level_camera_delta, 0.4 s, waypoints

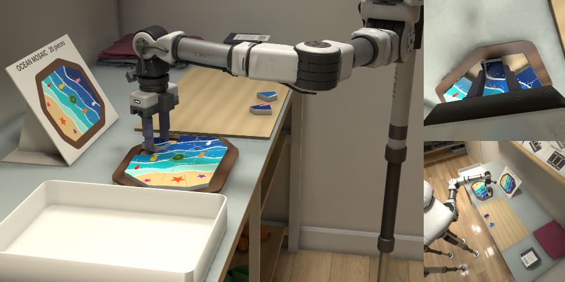R -133 584 1479, 1 100 0, 60 -1 80, 41. Base. Camera 626, -1 37 93, 100 2 0

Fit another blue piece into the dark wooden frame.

R500507500500500500494 B500500500
